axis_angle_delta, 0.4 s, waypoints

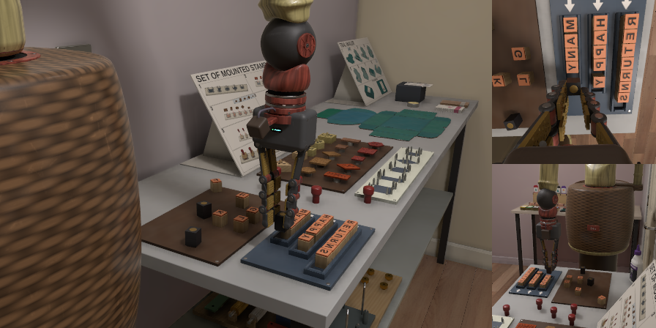R 462 -136 62, -1 1 -100, 5 -100 -1, 19. Camera -181 -488 395, 79 52 -32, 55 -84 1

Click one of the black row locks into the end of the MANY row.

position: 0.0 0.0 -1.1; rotation: -0.81 -0.58 0.02 0.4; gripper: 0.9
